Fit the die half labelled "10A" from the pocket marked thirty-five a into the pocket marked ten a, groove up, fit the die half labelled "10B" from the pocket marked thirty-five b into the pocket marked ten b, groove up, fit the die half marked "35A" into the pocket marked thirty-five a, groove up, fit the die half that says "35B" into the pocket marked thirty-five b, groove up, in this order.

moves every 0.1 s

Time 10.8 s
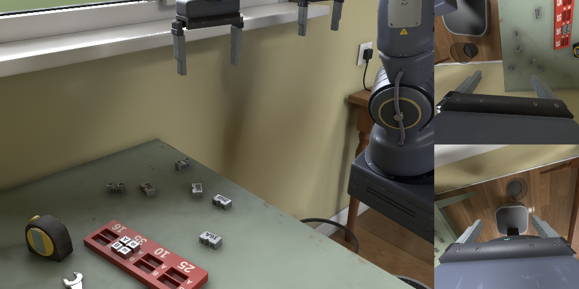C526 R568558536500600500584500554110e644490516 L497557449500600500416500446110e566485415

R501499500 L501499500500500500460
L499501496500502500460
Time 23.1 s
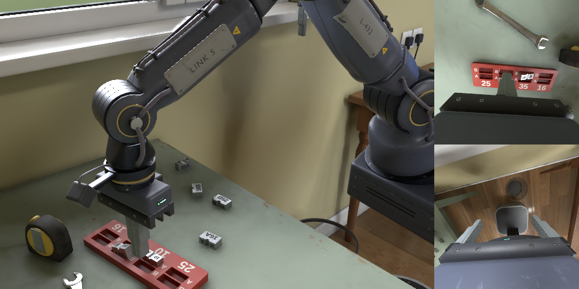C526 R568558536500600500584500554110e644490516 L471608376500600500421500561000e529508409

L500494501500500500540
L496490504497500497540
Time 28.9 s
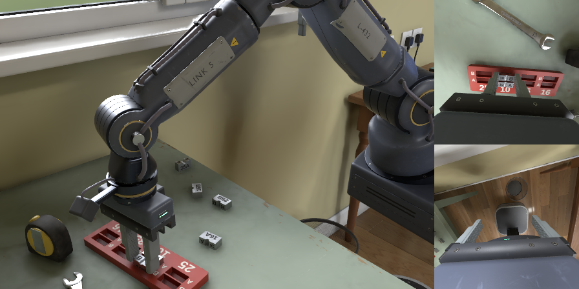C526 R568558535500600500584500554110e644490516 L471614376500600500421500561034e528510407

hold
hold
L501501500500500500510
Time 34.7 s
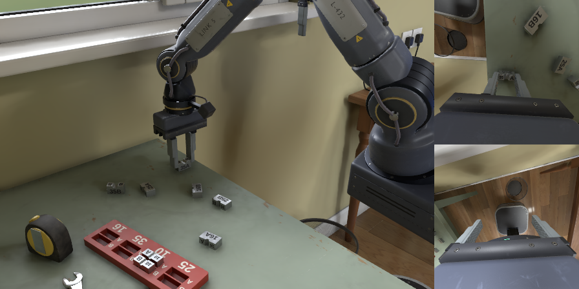C526 R568558536500600500584500554110e644490516 L480616460500600500423500436034e532501442

L501482498500501500500
L500475492500506500500
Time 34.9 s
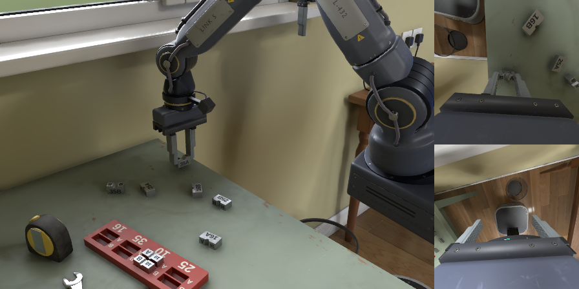C526 R568558536500600500584500554110e644490516 L480612459500600500422500437034e534499441

L497474483500512500500
L494477473500517500500
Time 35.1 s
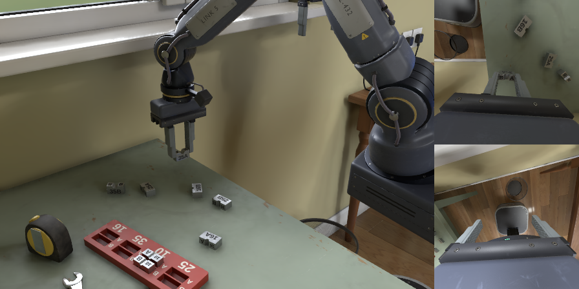C526 R568558536500600500584500554110e644490516 L479607456500600500417500444034e537497437

L494484466500519500500
L493490463500519500500
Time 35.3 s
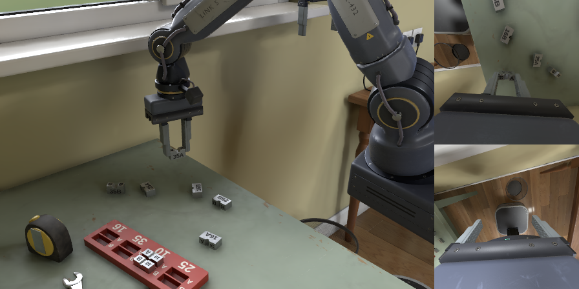C526 R568558535500600500584500554110e644490516 L478603449500600500410500456034e538496433

L492492460500519500500
L492495461500519500500
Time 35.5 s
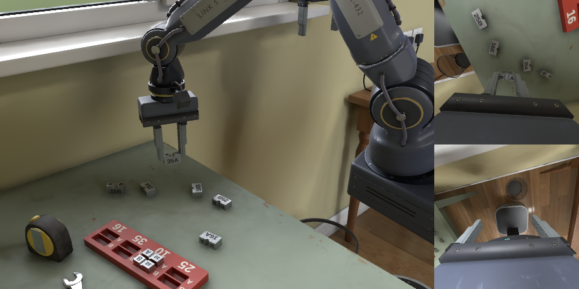C526 R568558535500600500584500554110e644490516 L476602440500600500405500470034e538496430

L492496460500519501500
L492497460500519501500
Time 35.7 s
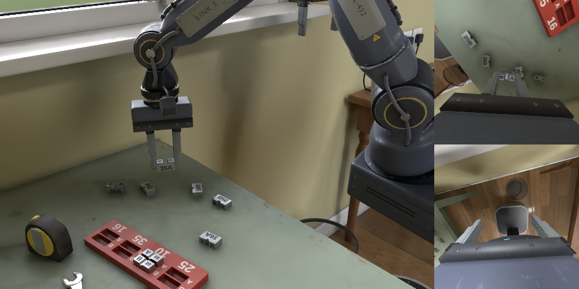C526 R568558535500600500584500554110e644490516 L474601431500600500401500484034e538497427

L492498459499519500500
L492500458499520500500
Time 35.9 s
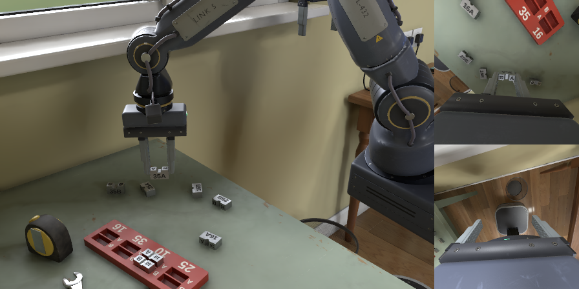C526 R568558535500600500584500554110e644490516 L472601423500600500400500498034e537498424

L492501459500520500500
L492501460500519501500
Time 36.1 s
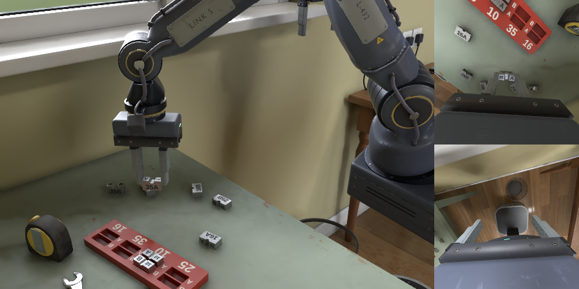C526 R568558535500600500584500554110e644490516 L470601414500600500401500513034e535499422

L492501460500519501500
L493503462500519500500
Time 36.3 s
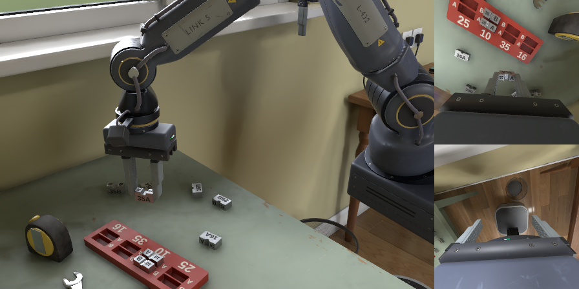C526 R568558535500600500584500554110e644490516 L468602405500600500404500527034e533501419

L493505464500519500500
L494508468499519501500
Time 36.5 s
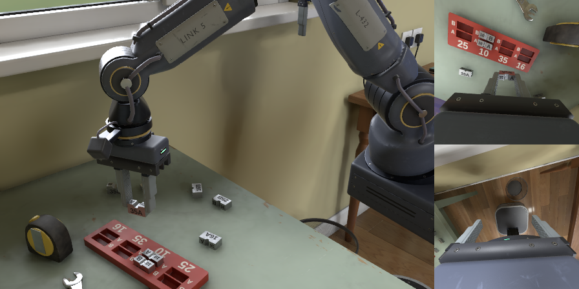C526 R568558535500600500584500554110e644490516 L466603397500600500409500541034e531504416

L495510472499518501500
L497511480500515501500
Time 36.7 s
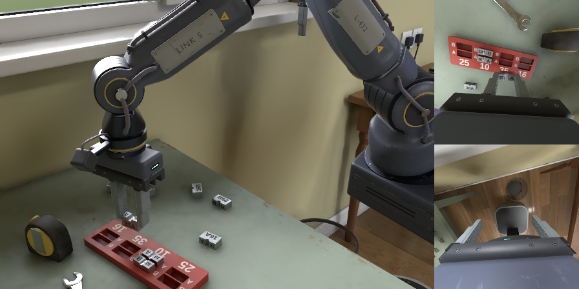C526 R568558535500600500584500554110e644490516 L465606391500600499415500553034e529507413

L498511489500510500500
L500506496500505500500
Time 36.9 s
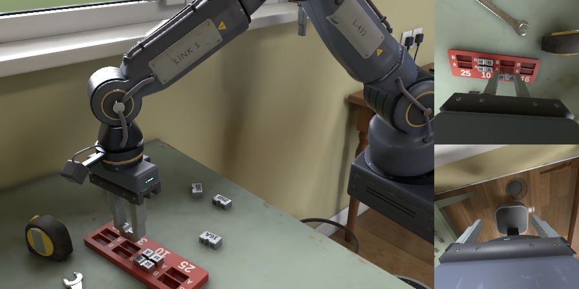C526 R568558535500600500584500554110e644490516 L464608388500600500420500560034e528509411

hold
hold
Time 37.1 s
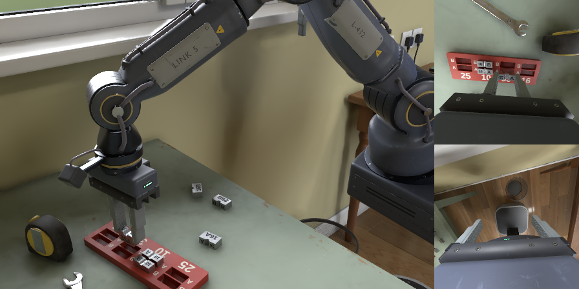C526 R568558536500600500584500554110e644490516 L464609388500600500421500561034e527509411

hold
L501502500
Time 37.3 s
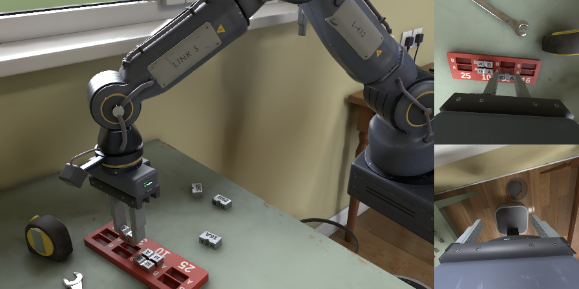C526 R568558536500600500584500554110e644490516 L464609388500600500421500561034e527509411

L501505501
L501505501
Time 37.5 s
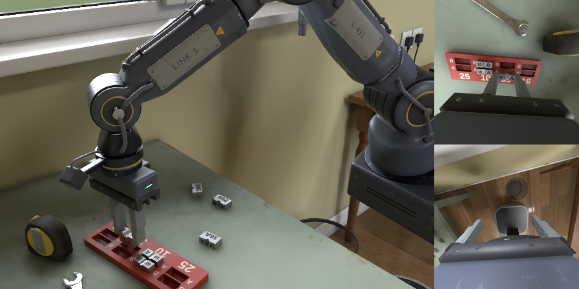C526 R568558536500600500584500554110e644490516 L464610388500600500421500561034e527510411

L501504500
L501504500
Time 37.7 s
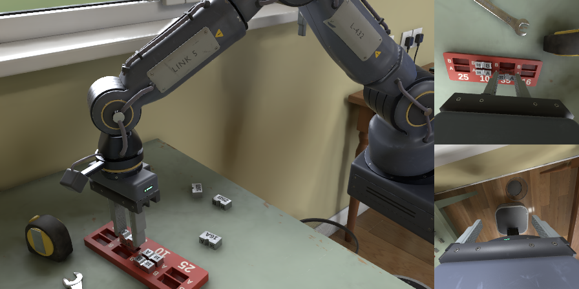C526 R568558536500600500584500554110e644490516 L464611388500600500421500561034e526510411

L501504500
L502504500
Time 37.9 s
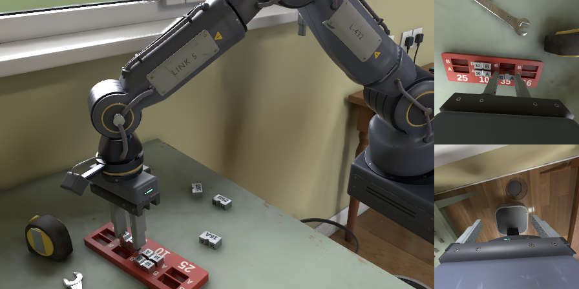C526 R568558535500600500584500554110e644490516 L464613388500600500421500561034e526511411

L502504500
L501504500
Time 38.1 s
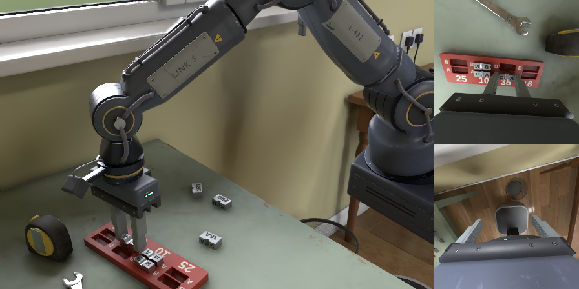C526 R568558536500600500584500554110e644490516 L464614388499600500421500561034e526511411

L501502499
L501500499
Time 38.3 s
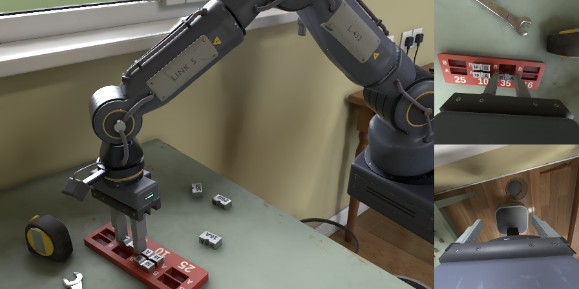C526 R568558536500600500584500554110e644490516 L464615388500600500421500561034e525511411

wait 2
L501499500500500500510
L501499500500500500509
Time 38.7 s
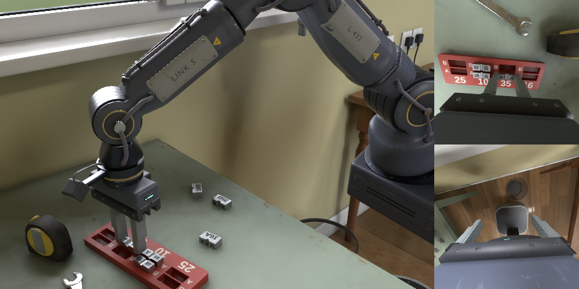C526 R568558536500600500584500554110e644490516 L464615388500600500421500561034e525512411

hold
hold
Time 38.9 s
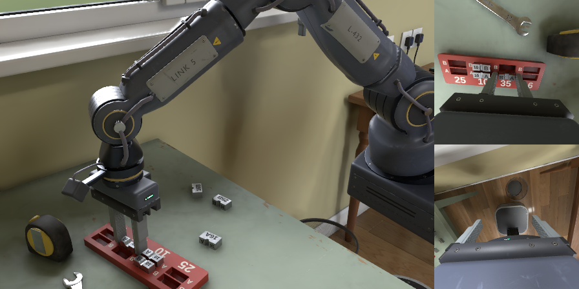C526 R568558536500600500584500554110e644490516 L464615388500600500421500561044e525512411

hold
hold
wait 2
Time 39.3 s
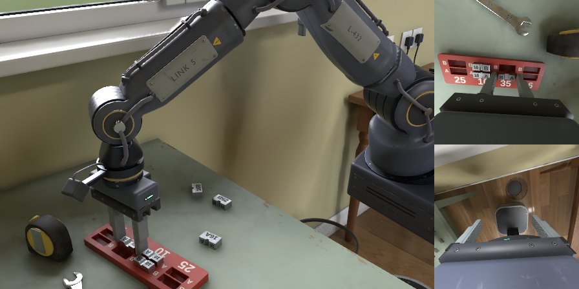C526 R568558536500600500584500554110e644490516 L464615388500600500421500561043e525512411

L502492500
L501485501
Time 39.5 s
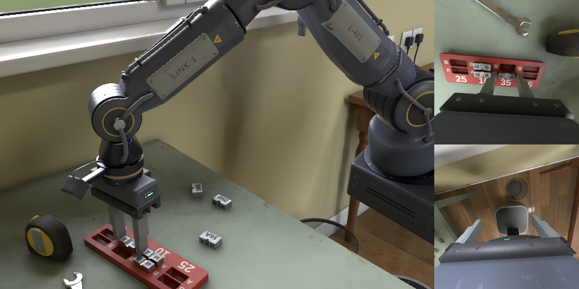C526 R568558535500600500584500554110e644490516 L464613388500600500421500561043e526511411

L498478510500496500500
L494475520500490500500
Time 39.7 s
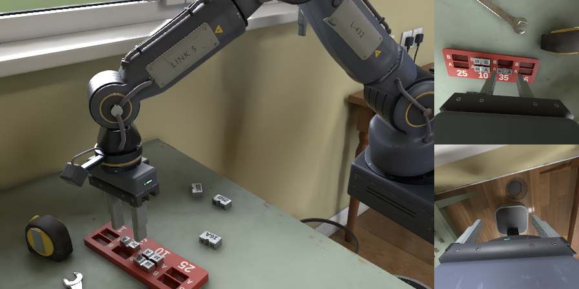C526 R568558535500600500584500554110e644490516 L463608391500600500418500557043e527509412

L489479533500486500500
L486487542500485500500
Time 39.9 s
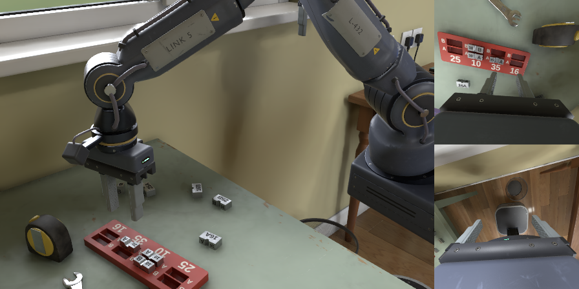C526 R568558536500600500584500554110e644490516 L460604399499600500412500548043e528508415

L485494546500484500500e492503523
L485497546500484500500
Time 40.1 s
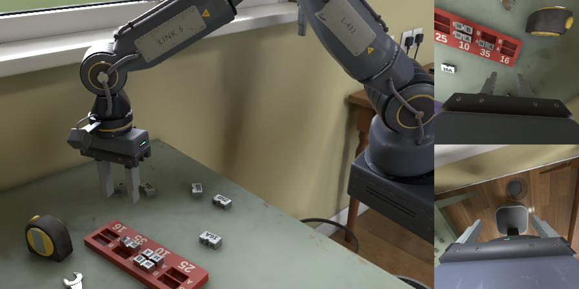C526 R568558536500600500584500554110e644490516 L457603409500600500407500537043e526508420

L485499546500484500500
L485502546500484500500
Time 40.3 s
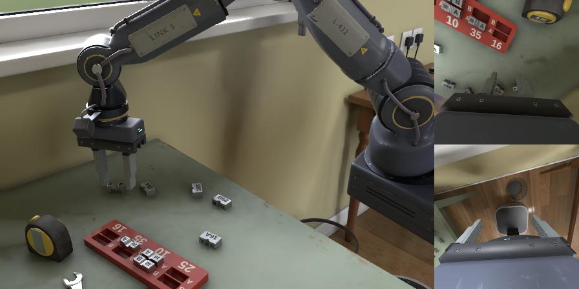C526 R568558536500600500584500554110e644490516 L453603419500600500403500525043e524509425

L486507543500484500500
L487511539501484500500
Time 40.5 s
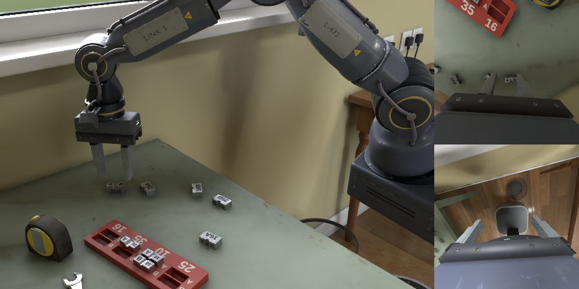C526 R568558536500600500584500554110e644490516 L450606429500600500401500513043e521512429

L492513525501487500500
L497513512500492501500
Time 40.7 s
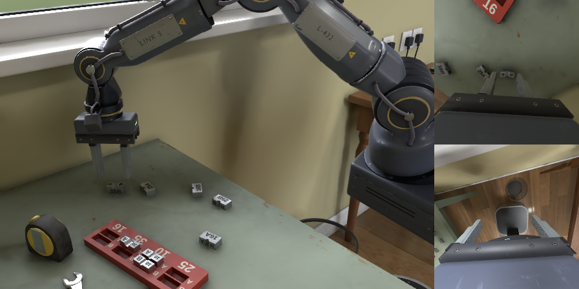C526 R568558536500600500584500554110e644490516 L448609433500600500400500504043e519515432

L500507504500496501500
L501501501
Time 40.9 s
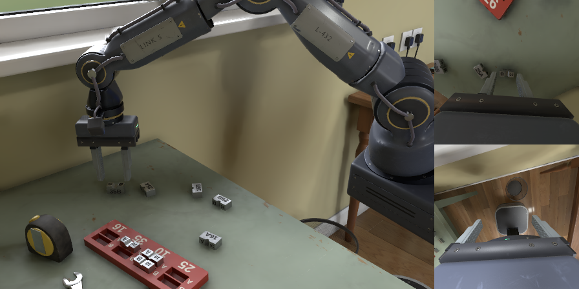C526 R568558535500600500584500554110e644490516 L448610434500600500400500502043e518516433

L501499500
hold
L501500500
L501504499
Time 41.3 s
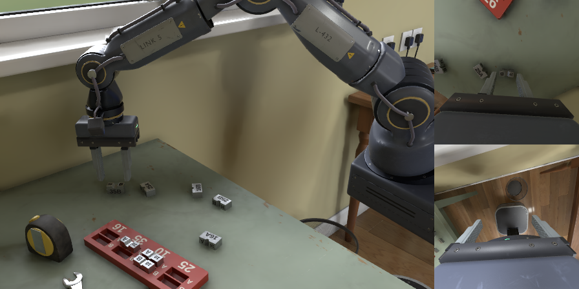C526 R568558536500600500584500554110e644490516 L448610434500600500400500502043e518516433

L501509498
L501511499
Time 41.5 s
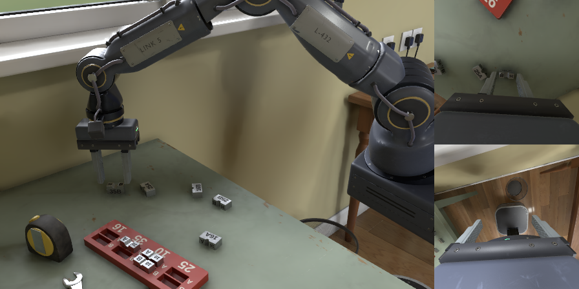C526 R568558536500600500584500554110e644490516 L448612434500600500400500502043e517517433

L501509500
L501505500
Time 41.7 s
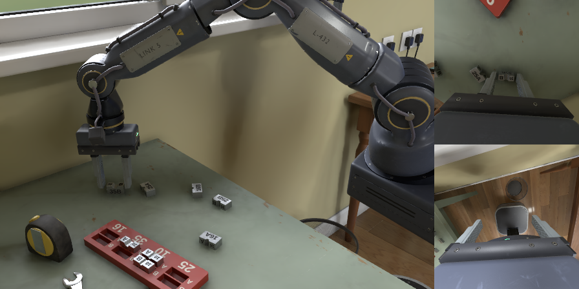C526 R568558536500600500584500554110e644490516 L447615434500600500400500502043e517518433

hold
hold
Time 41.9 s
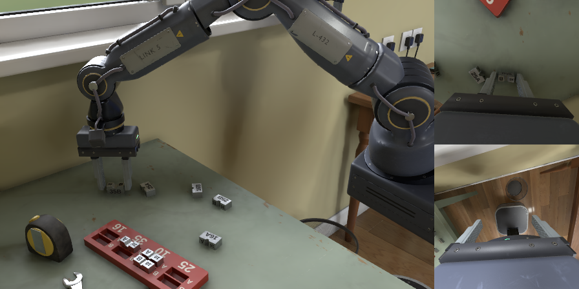C526 R568558535500600500584500554110e644490516 L447615434500600500400500502043e516518433

L502498500500500500481
L501499500
hold
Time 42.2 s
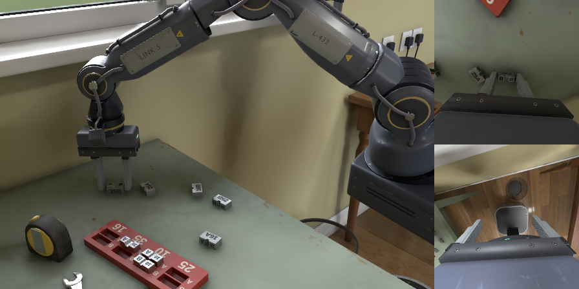C526 R568558536500600500584500554110e644490516 L447616434500600500400500502043e516518433

hold
hold
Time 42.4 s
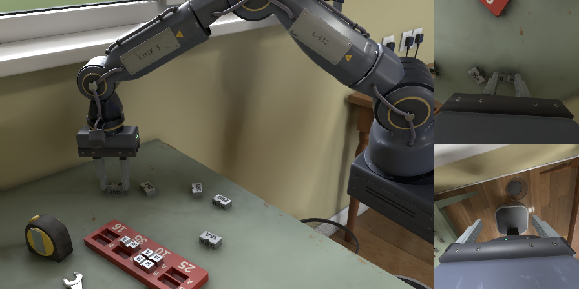C526 R568558536500600500584500554110e644490516 L447616434500600500400500502034e516519433

hold
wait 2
L502491500
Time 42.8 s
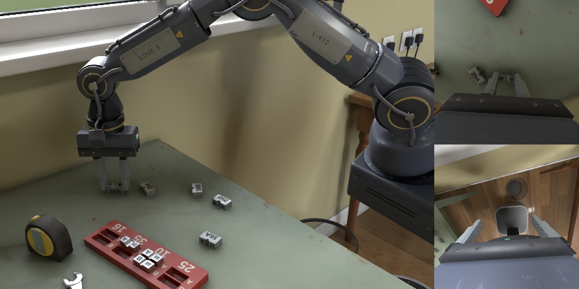C526 R568558536500600500584500554110e644490516 L447615434500600500400500502034e516518433

L502482498500501500500
L504473490500505500500
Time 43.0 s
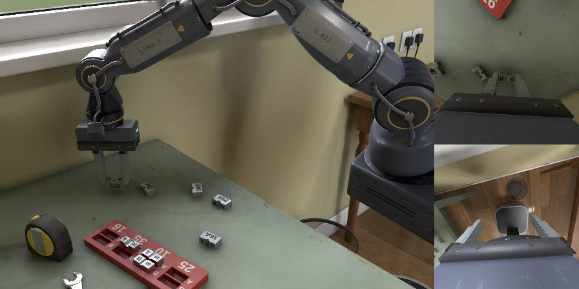C526 R568558536500600500584500554110e644490516 L448611433500600500400500504034e517517433

L506470480500509500500
L510475466500513500500
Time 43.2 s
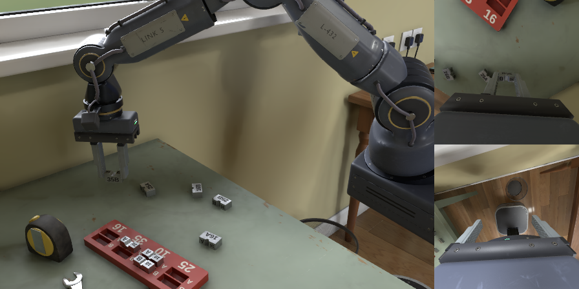C526 R568558536500600500584500554110e644490516 L449605428500600500401500512034e520513431

L513484455500515500500
L514491449500516500500
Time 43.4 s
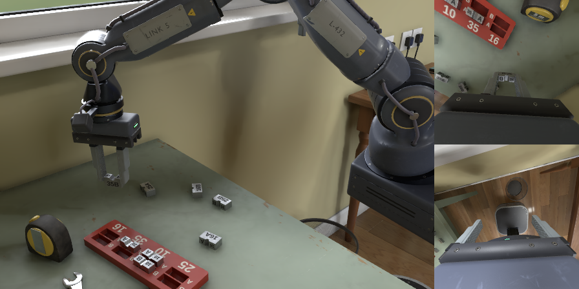C526 R568558535500600500584500554110e644490516 L452602417500600500403500524034e523511426

L514495450500515500500
L515499449500515500500
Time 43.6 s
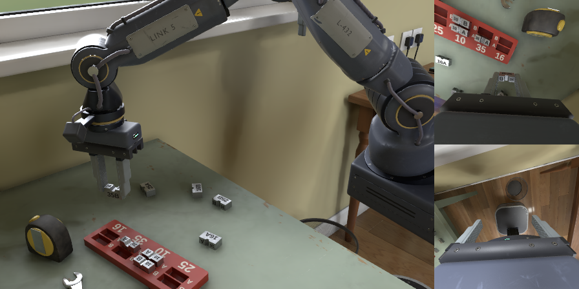C526 R568558535500600500584500554110e644490516 L454602409500600500405500532034e524509421

L515502449500516500500
L514506451500517500500
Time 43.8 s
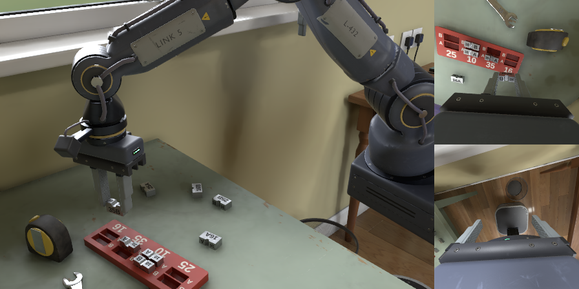C526 R568558536500600500584500554110e644490516 L458603395500600500411500546034e526509416

L512511456500517501500
L509514470499513501500
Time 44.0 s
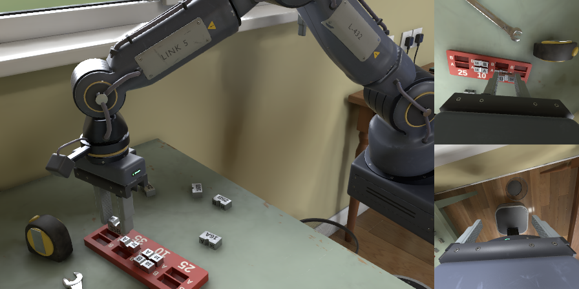C526 R568558535500600500584500554110e644490516 L460606386499600500417500556034e526511412

L506514484499509500500
L503508494
